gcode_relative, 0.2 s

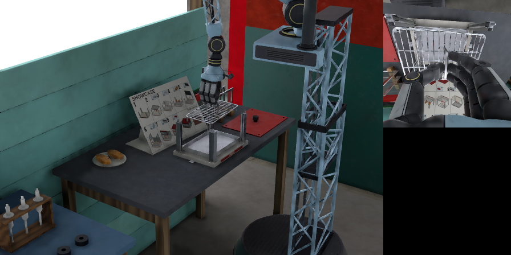R 381 214 259, 1 10 -100, 11 99 10, 2, tips 0 -16 175, 30 10 178, 0 10 178, -30 9 178. Base. Camera -815 2552 1275, 45 -80 -40, -87 -49 0

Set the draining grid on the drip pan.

G91 G1 X-0.7 Y-0.3 Z-41.7 A0.0 B0.0 C0.0 S0.0
